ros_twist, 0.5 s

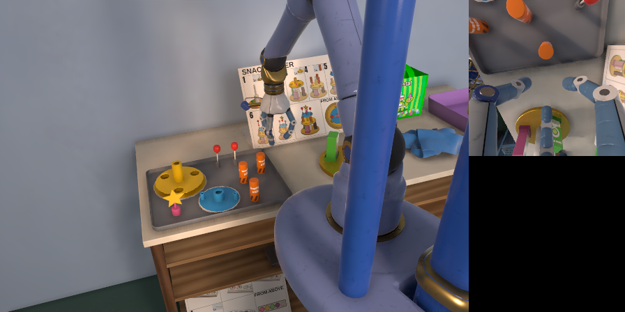R 510 -86 133, 0 0 -100, 59 -81 0, 51, tips 0 -33 147, 29 17 146, -29 16 147. Base. Camera -363 517 711, 76 -39 -52, -50 -86 -7

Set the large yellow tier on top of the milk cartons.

twist: {linear: {x: 0.099, y: 0.263, z: -0.021}, angular: {x: -0.01, y: 0.00, z: -0.02}}
gripper: {position: 0.051}
thumb: {thumb_x: 0.000, thumb_y: 0.000, thumb_z: 0.000}
index: {index_x: 0.000, index_y: 0.000, index_z: 0.000}
middle: {middle_x: 0.000, middle_y: 0.000, middle_z: 0.000}
cmd_vel: {linear: {x: 0.000, y: 0.000}, angular: {z: 0.000}}
